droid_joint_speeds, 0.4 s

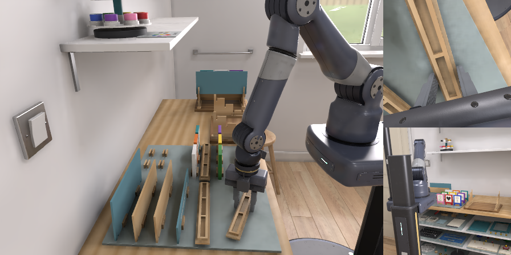R joints -20 57 102 1 21 -46, 421 134 24, 0 1 -100, -91 43 0, 36. Torso joints 591. Base. Camera 595 812 581, -3 -91 -40, -100 5 -2

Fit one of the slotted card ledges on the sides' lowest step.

[0.00, -0.11, 0.03, 0.00, 0.08, 0.01, 0.75, 0.000, 0.000, 0.000, 0.000]
